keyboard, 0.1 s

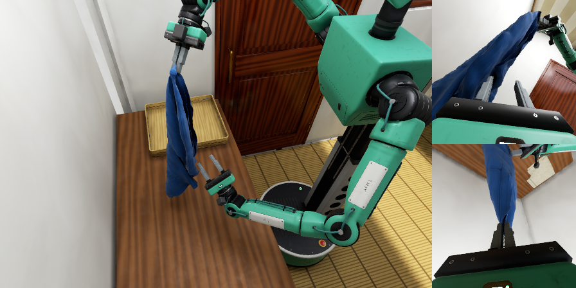R -115 419 674, -30 75 -59, 89 0 -46, 4. L -33 785 607, -57 -56 60, 82 -48 32, 47. Base. Camera 1944, 1 75 67, 100 -1 0

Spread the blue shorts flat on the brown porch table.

L> a1 s1
